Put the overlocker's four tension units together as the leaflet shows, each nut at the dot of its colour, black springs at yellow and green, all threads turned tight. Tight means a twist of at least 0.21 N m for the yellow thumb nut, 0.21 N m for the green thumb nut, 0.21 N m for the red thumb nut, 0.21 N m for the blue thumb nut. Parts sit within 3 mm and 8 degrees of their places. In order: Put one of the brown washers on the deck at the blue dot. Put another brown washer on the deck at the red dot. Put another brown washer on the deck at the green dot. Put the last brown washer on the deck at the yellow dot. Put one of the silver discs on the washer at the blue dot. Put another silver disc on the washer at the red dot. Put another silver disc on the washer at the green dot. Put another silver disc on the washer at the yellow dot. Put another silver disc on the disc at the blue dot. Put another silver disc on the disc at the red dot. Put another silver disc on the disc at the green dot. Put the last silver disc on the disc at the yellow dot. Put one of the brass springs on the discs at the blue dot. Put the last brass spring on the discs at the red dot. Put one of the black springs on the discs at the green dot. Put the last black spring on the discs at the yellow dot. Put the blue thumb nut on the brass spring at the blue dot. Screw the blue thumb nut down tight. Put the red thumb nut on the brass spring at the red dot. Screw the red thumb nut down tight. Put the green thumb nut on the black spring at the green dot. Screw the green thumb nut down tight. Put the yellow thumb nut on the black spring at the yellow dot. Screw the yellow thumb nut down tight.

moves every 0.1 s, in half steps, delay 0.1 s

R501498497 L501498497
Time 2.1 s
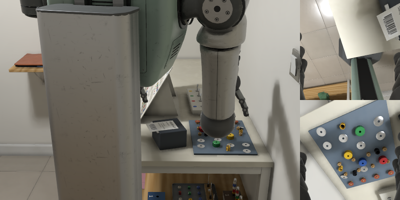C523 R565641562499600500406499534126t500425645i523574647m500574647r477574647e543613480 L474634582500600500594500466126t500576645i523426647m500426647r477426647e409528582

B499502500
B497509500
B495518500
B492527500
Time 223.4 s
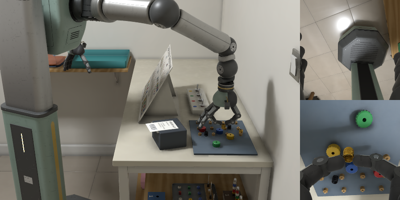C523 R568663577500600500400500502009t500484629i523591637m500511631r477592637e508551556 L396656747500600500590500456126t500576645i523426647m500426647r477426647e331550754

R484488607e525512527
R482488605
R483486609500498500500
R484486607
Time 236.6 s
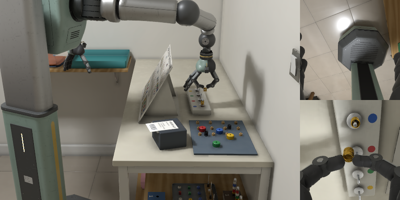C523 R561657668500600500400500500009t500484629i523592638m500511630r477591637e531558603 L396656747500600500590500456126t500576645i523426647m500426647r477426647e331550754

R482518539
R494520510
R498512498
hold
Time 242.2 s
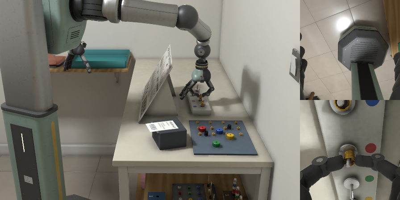C523 R558671675500600500400500500012t500483629i523592637m500513631r477593637e531565614 L396656747500600500590500456126t500576645i523426647m500426647r477426647e331550754

Rt500498500
Rm500501500
Rt500496500m500503500r500501500
Rt500496500m500505500
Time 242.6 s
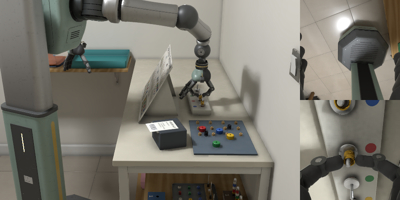C523 R558671675500600500400500500015t500482629i523596635m500514631r477594636e531565614 L396656747500600500590500456126t500576645i523426647m500426647r477426647e331550754

Rt500497500i500503498r500503498
Ri500505496m500503500r500504496
Ri500505496r500505496
Rm500501500
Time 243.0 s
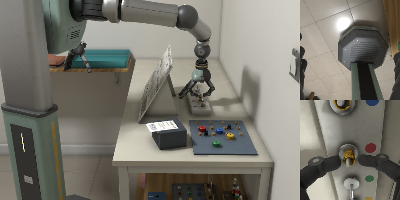C523 R558671675500600500400500500022t500479629i523597634m500519631r477597634e531565614 L396656747500600500590500456126t500576645i523426647m500426647r477426647e331550754

Ri500503497
Rr500504496
Ri500502498
Ri500504496
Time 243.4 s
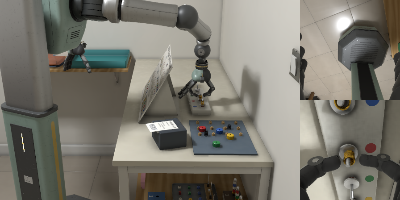C523 R558671675500600500400500500024t500478629i523600632m500520631r477600631e531565614 L396656747500600500590500456126t500576645i523426647m500426647r477426647e331550754

Ri500503497
Rr500502498
R498488500
R498478498i500503498
R500462488r500503498
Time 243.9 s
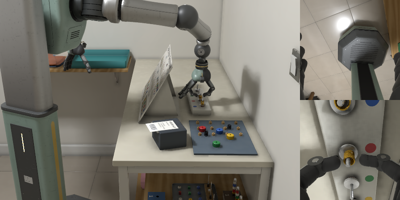C523 R558671675500600500400500500024t500478629i523599633m500520631r477598633e531564614 L396656747500600500590500456126t500576645i523426647m500426647r477426647e331550754

R505454472500504500500i500504496
R516464445500512500500r500504496
R525480419500518500500r500503497
R528494407500522500500
